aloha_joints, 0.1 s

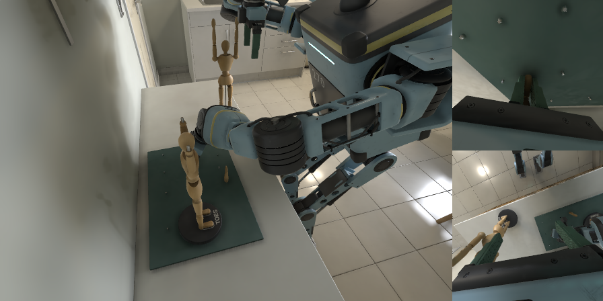R joints 122 28 -60 120 -67 115 -82, 349 -111 371, 0 0 -100, 0 100 0, 110. L joints 107 17 -108 85 -119 54 -121, 581 31 27, 37 -16 -91, 39 92 0, 14. Torso joints 421. Base. Camera 530 634 629, -9 -72 -69, -99 13 0
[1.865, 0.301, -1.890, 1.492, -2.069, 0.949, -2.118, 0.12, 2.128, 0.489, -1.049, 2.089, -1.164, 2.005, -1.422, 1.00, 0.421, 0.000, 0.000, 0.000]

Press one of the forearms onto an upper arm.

[1.917, 0.325, -1.867, 1.549, -2.031, 0.994, -2.120, 0.00, 2.128, 0.489, -1.049, 2.089, -1.164, 2.005, -1.422, 1.00, 0.421, 0.000, 0.000, 0.000]
